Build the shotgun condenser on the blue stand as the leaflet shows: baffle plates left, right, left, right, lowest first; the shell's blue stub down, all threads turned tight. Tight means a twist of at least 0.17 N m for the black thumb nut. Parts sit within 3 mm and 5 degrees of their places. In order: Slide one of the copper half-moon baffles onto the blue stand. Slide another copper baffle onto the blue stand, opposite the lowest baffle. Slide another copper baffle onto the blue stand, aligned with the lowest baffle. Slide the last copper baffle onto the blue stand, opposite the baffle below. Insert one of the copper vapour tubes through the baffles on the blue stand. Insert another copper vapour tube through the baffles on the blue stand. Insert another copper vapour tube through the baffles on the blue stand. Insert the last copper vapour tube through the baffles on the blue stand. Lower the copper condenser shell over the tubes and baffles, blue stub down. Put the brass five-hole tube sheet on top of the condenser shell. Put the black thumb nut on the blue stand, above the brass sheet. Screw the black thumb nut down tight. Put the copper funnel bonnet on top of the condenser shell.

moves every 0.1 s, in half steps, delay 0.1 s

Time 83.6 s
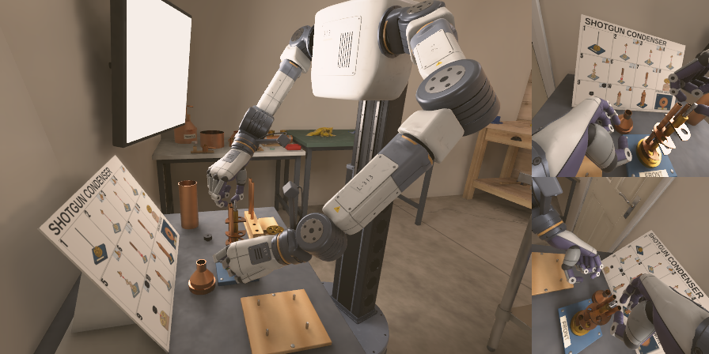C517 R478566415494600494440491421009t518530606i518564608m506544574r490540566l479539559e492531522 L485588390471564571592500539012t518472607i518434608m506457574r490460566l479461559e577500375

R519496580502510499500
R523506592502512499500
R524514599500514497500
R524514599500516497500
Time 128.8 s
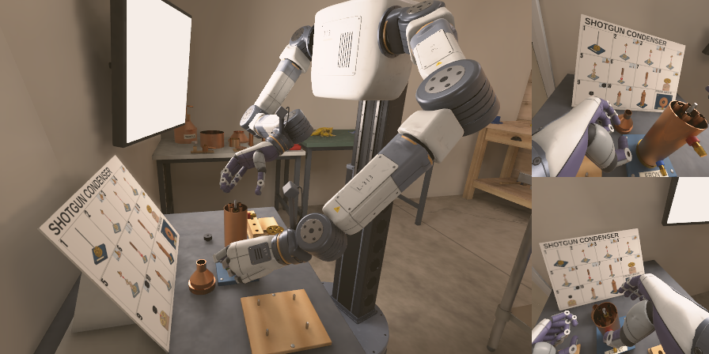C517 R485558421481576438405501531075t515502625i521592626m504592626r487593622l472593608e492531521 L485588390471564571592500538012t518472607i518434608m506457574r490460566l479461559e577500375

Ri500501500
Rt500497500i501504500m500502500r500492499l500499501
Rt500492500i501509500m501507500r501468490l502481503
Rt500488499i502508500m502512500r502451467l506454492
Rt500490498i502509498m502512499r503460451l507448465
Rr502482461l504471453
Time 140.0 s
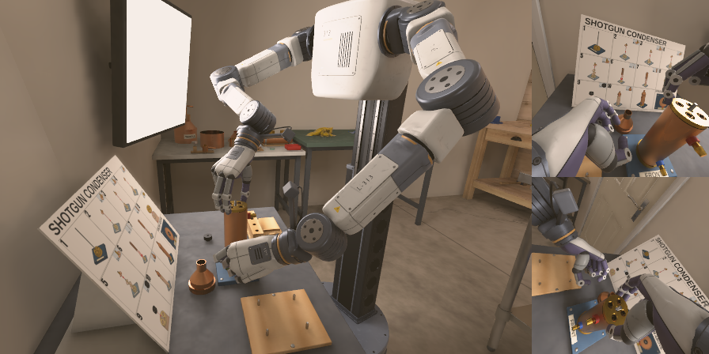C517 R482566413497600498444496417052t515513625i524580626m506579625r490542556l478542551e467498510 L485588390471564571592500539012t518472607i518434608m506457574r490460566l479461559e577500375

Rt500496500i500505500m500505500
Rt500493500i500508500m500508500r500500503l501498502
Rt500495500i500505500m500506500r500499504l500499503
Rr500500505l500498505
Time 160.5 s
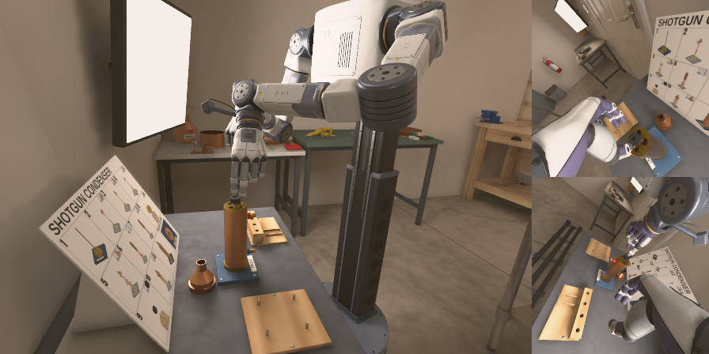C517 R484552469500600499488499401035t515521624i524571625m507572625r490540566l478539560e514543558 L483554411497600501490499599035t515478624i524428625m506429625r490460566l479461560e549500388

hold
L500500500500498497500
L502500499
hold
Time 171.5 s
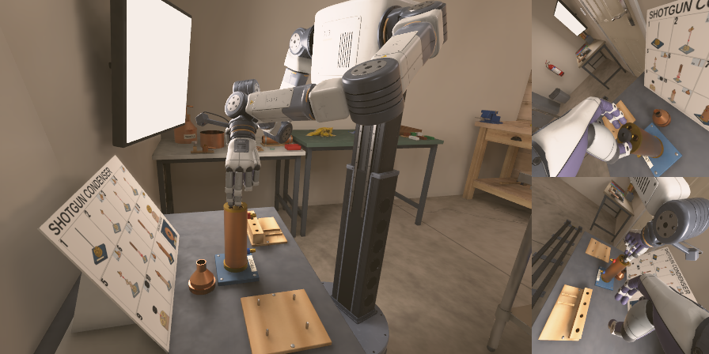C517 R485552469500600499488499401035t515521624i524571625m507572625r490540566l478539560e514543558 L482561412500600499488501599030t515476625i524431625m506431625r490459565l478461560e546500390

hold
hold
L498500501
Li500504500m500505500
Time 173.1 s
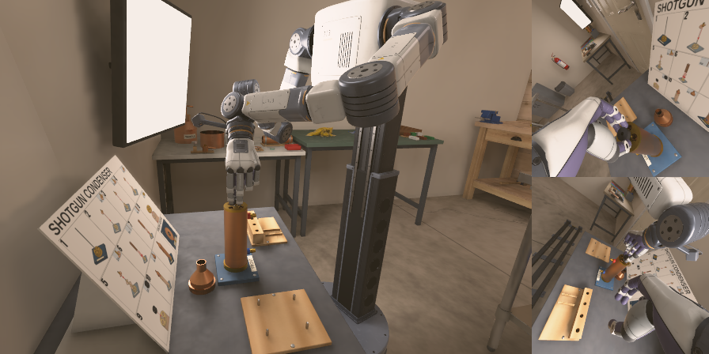C517 R485552469500600499488499401035t515521624i524571625m507572625r490540566l478539560e514543558 L482561412500600500499500600017t516473624i524440625m506440626r490460563l479461557e547499389

L499498498500614500500i499508498l500500498
L498500501500616500500t501486496r500500497l500500498e562446436
L498500501500618500500t500484495l500500498
L500500503500618500500t500482495i498508497m499509496r499499497l500499498
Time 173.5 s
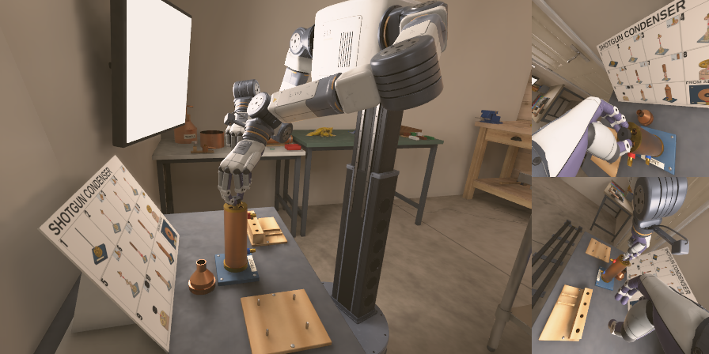C517 R485552468500600499488499401035t515521624i524571625m507572625r490540566l478539560e514543558 L482561412500600499572500569017t516473624i524441626m507441626r491460559l479460554e559488376

L501500502502618499500t500481494i498509496m499510495l500499498e561446458
L501500502502612499500l500499498
L501500502503594500500t499482495r500499499e516440481
L501500502503574500500r500499499l500499499
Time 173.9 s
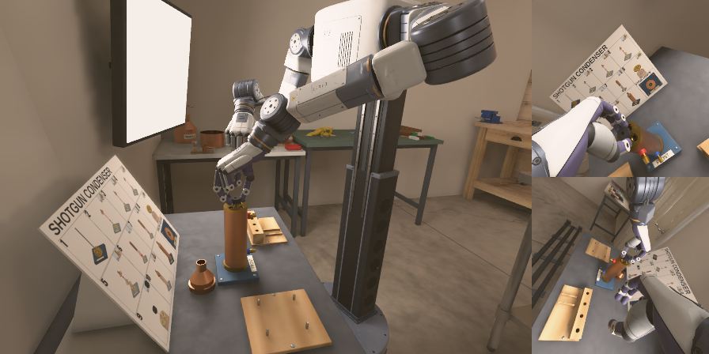C517 R485552468500600499488499401035t515521624i524571625m507572625r490540566l478539560e514543558 L482561412501600499600499498016t517472624i524441625m507441626r490459557l478459552e568477370

L501500502503564500500e473430500
Re499500498 L502500503502558499500e448414514
Re499500498 L503500500502542499500m499511495r500499499e441416521
L502500499500528500500
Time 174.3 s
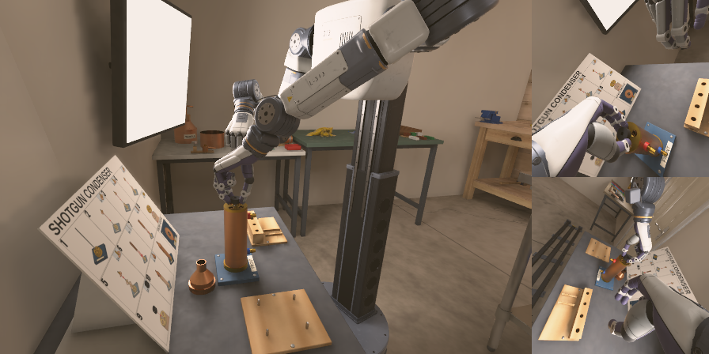C517 R484552468500600499488499401035t515521624i524571625m507572625r490540566l478539560e514543558 L482561413500600500591500459017t515472624i524441625m507441626r490458556l478458551e560462371

L500500497500520500500e473466515
Re500500500 L500500497499518498500
L500500497500520500500
L500500497500522500500
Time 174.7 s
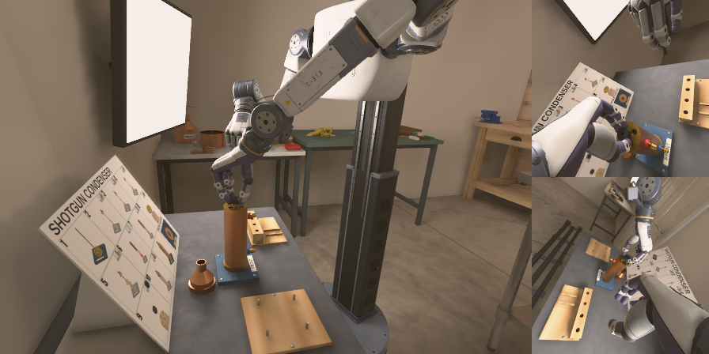C517 R485551469500600499488499401035t515521624i524571625m507572625r490540566l478539560e514544558 L482561413500600500585500448017t516472624i524441625m506441626r490457556l478458551e557459373

L502500499500522500500
L502500499500522500500e522544493
L502500499500522500500e524548495
L500500497500522500500
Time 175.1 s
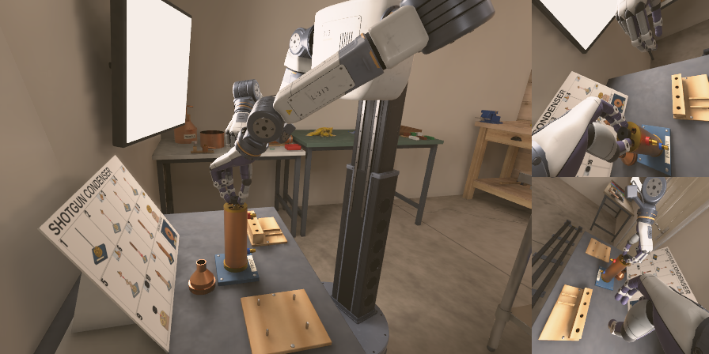C517 R485552469500600499488499401035t515521624i524571625m507572625r490540566l478539560e514543558 L482561413500600500576500435016t516472624i524441625m506441626r490457556l478458551e562469370

L502500499500528500500e510542503
L502500499500552500500e501562512
L502500499499576498500
L502500499500594500500
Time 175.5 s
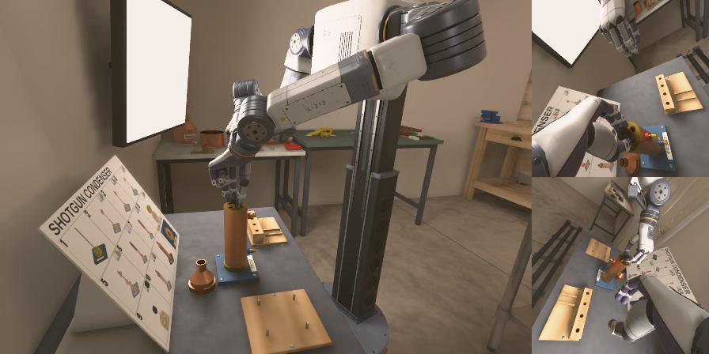C517 R485552469500600499488499401035t515521624i524571625m507572625r490540566l478539560e514543558 L482561413500600500554500416016t516472624i524441625m506441626r490457556l478458551e565479371

L502500499500606500500
L502500496500616500500
L502500496499618498500e401500565
L500500497499594498500t498483495
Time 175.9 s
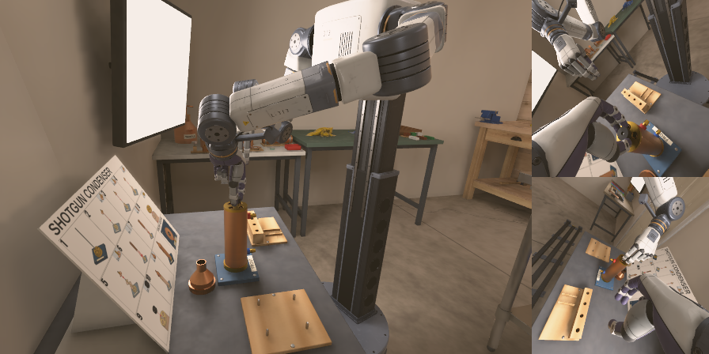C517 R485552469500600499488499401035t515521624i524571625m507572625r490540566l478539560e514543558 L482562413500600501470500404016t516472624i524441625m506441626r490457556l478458551e546486383

L500500497499548498500
Lt499491498i499505499m500506498
Lt501500500i500500501m500500501
Lt500502500i500498500m500498500
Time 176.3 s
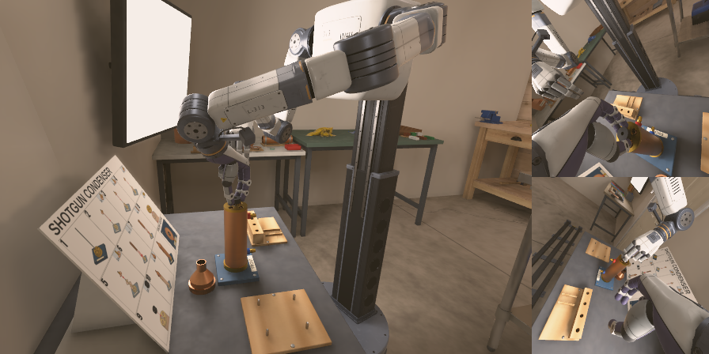C517 R485552469500600499488499401035t515521624i524571625m507572625r490540566l478539560e514543558 L482561413500600501451501413017t516473624i524440625m506440626r490457556l478458551e541485387

L499500498t500504500i500496499m500496499
Lt500505500i500492499m500491499r500501502l500501501
Lt500503500i500492500m500491499r500503503l500501503
Lt500499500i500495501m500495500r500502506
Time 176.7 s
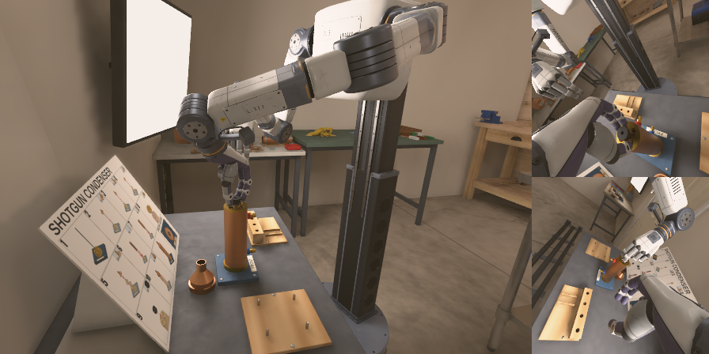C517 R485552469500600499488499401035t515521624i524571625m507572625r490540566l478539560e514543558 L482561413500600500451500413029t516477624i524434625m506433626r490458557l478459552e541485387

Lt499498500m500499500r500501504l501501506
L498500501498476501500m500501500r500500503
L498502501498430501500r500500502l500500503e555500457
L500502497500396500500r500500502l500500502
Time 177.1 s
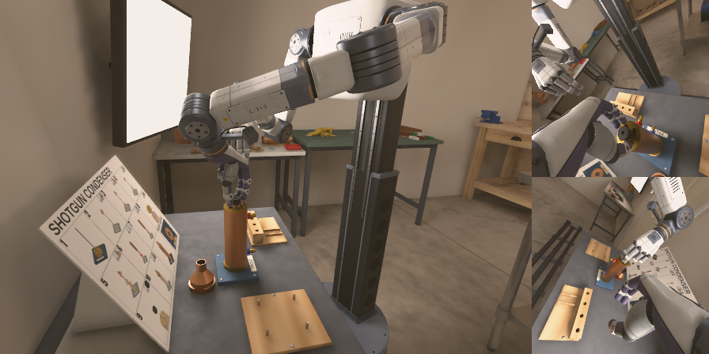C517 R484552469500600499488499401035t515521624i524571625m507572625r490540566l478539560e514543558 L482562413500600499471499404030t515476624i524431626m506431625r490460563l478460558e546485383

L500500497501384502500r500500502e596492439
L500498500501386502500r500500502
L500498503501394502500r500500502l501501501e574474458
L500498503501406502500e551454468
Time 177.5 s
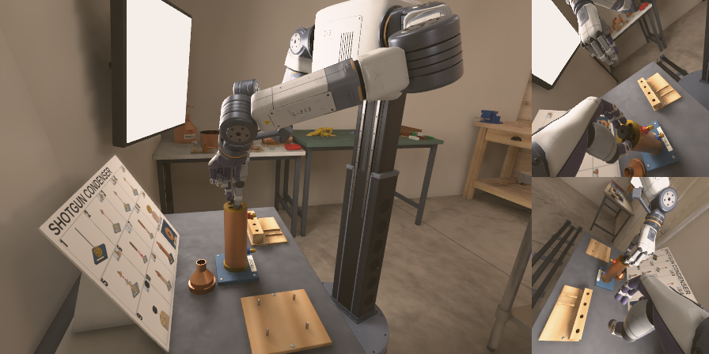C517 R485552468500600499488499401035t515521624i524571625m507572625r490540566l478539560e514543558 L482562412501600499548499412030t515476624i524431626m506431625r490460565l479461559e563483373

L498498501501426502500
L498500501501446502500
L500502500500456500500e498458494
L500500500500460500500e484450499
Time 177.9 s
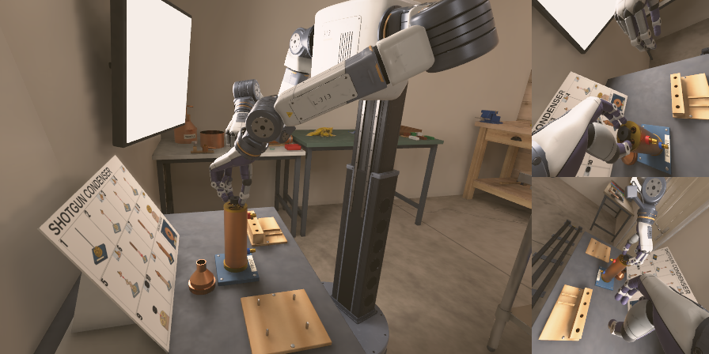C517 R485552469500600499488499401035t515521624i524571625m507572625r490540566l478539560e514543558 L482562412500600499581499441030t515476624i524431626m506431625r490460566l479461560e566474370

L500498500500460500500
L501500502502456499500
L501502502502448499500
L499500498500440500500
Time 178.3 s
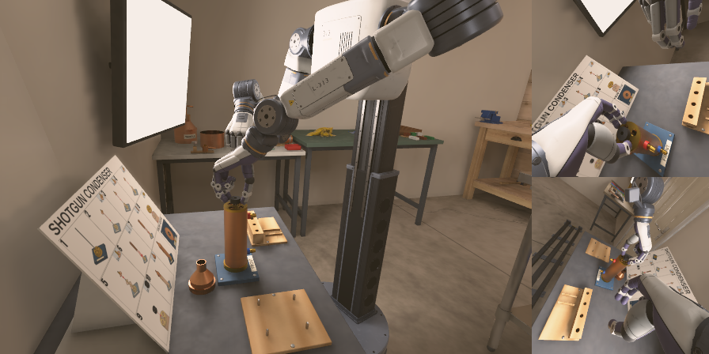C517 R485552469500600499488499401035t515521624i524571625m507572625r490540566l478539560e514543558 L482562413501600500595499470030t515476624i524431626m506431625r490460566l479461560e567472369

L498498497498438501500
L498500497498426501500
L499500498498406501500e490562520
L497500500498388501500
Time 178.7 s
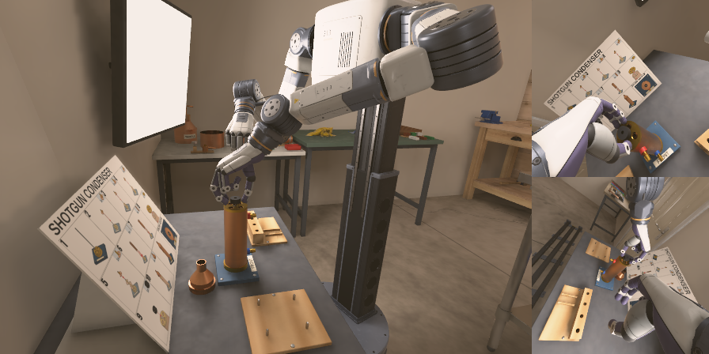C517 R485552468500600499488499401035t515521624i524571625m507572625r490540566l478539560e514543558 L482562412501600500597499523030t515476624i524431626m506431625r490460566l479461560e569485371

L497500500498382501500e441552541
L500502500500380500500
L499500498500382500500
L500502500499382498500e428550568
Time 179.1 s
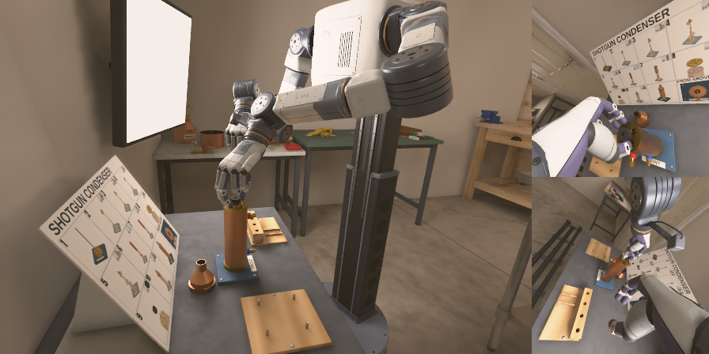C517 R485552469500600499488499401035t515521624i524571625m507572625r490540566l478539560e514543558 L482561412499600501548500588030t515476625i524431626m506431625r490460566l479461560e557497381

L503502500499382498500
L502500503499406498500
L502502503500450497500t501499500
hold
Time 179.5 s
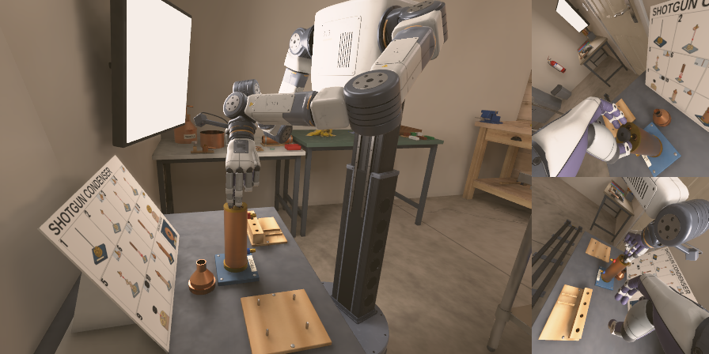C517 R484552469500600499488499401035t515521624i524571625m507572625r490540566l478539560e514543558 L482561412499600500486500599030t515476625i524431626m506431625r490460566l479461560e548504392

hold
L500500500
hold
hold
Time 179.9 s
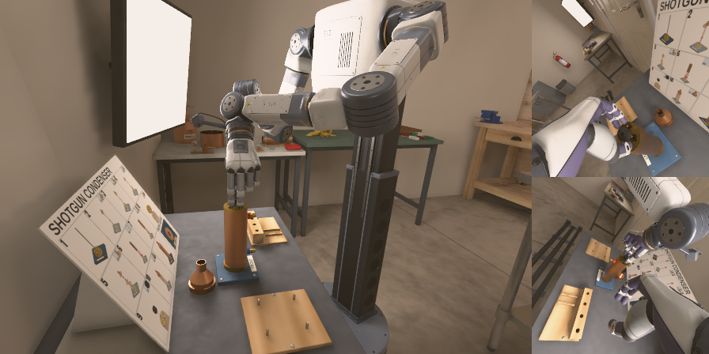C517 R485552468500600499488499401035t515521624i524571625m507572625r490540566l478539560e514543558 L482561412500600500486500599030t515476625i524431626m506431625r490460566l479461560e548504392

L500500500t500494500i499507500m500505500
hold
Lt500499500i500507500m500505500
L500500497497500500500i500507500m500505500
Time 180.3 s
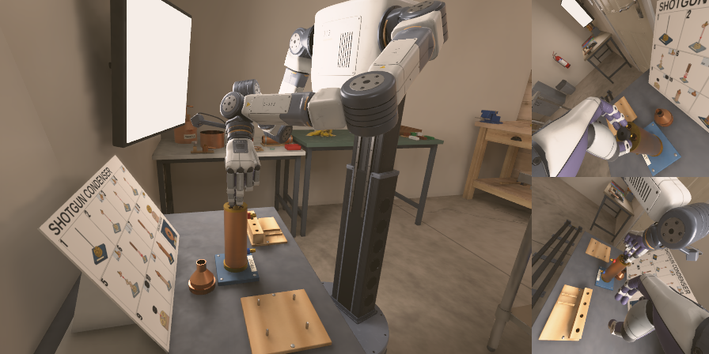C517 R485552469500600499488499401035t515521624i524571625m507572625r490540566l478539560e514543558 L482561412500600500486500599022t516473625i523437626m506435625r490460566l479461560e547504392

L500500497i500507499m500505500
Li500508499m500505500
Li500502499m500505500
Lt500493499i499503499m500502499
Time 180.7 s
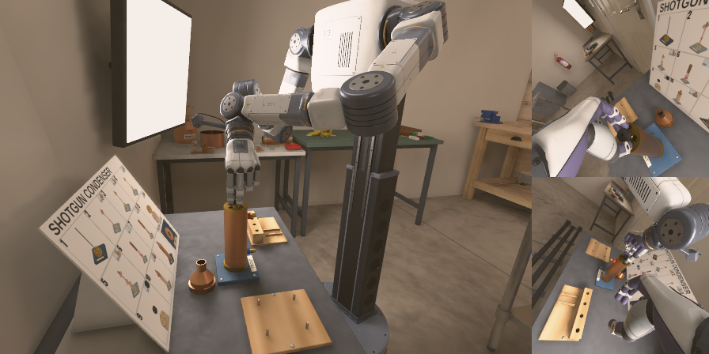C517 R485552468500600499488499401035t515521624i524571625m507572625r490540566l478539560e514543558 L482561411500600499486501599019t515476625i524442626m506441626r490460566l479461560e547504392

Lt501485496i498506497m500504497r500499498l500500498
Lt501479494i498509496m500506496r500500497
L500500500500508500500t501484496i498508497m500506497r500500497l501500497
L500500500502548499500r500500497e519476469
L499500498502590499500r500500497l501499497
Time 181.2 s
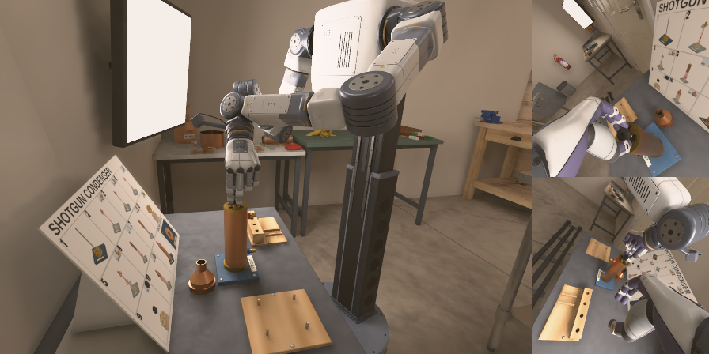C517 R485552469500600499488499401035t515521624i524571625m507572625r490540566l478539560e514543558 L482561412500600499488501599017t516473624i524442625m507440625r490460563l479461558e548504392

L500500500500612500500r500500497e559452432
L500500500500618500500t500483496i499510497m499507497r500500497l500500498
L500500500502618499500t500481495i498511497m499507497r500499497l500500498e572446437
L500500500502618499500t500480494i498512496m499508497l500500498
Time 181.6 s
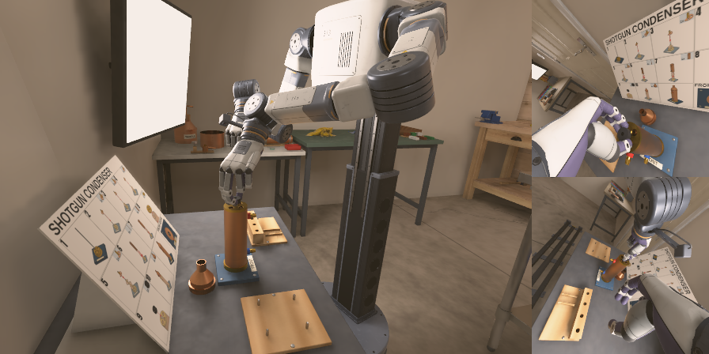C517 R485552469500600499488499401035t515521624i524571625m507572625r490540566l478539560e514543558 L482562412501600499565500576017t517473625i525442626m506441625r490460559l479461554e561493377

L500500500503618500500r499499498l500499498e561442455
L503500500503616500500
L502500499501596502500t499481494m500508496r499499499l500499499e518438477
L502500499501574502500
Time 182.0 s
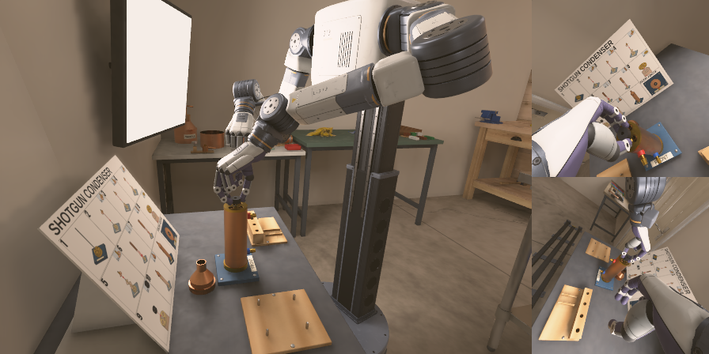C517 R485552469500600499488499401035t515521624i524571625m507572625r490540566l478539560e514543558 L482562412501600499600499504016t517472624i525441626m505441625r490459557l479460552e570481370

L502500499502564499500
L502500499502558499500r500498499l500499499
L502500499502550499500
L500500497500542500500
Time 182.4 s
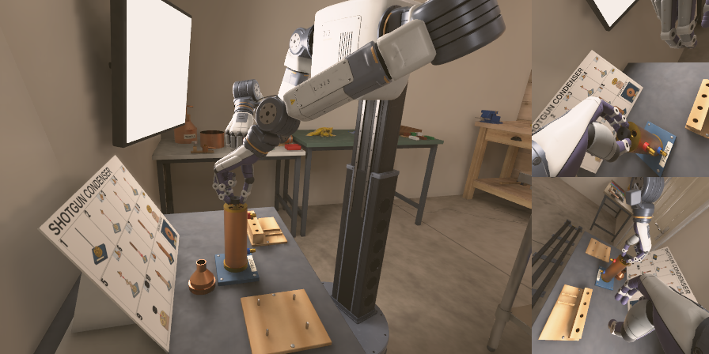C517 R485552469500600499488499401035t515521624i524571625m507572625r490540566l478539560e514543558 L482562413500600500592500461016t515472624i525442626m506440625r490457556l478458551e564468370

L499500496500540500500e497514502
L500500497500540500500e516548498
L500500497500540500500e520562500
L499500498500546500500e515568507
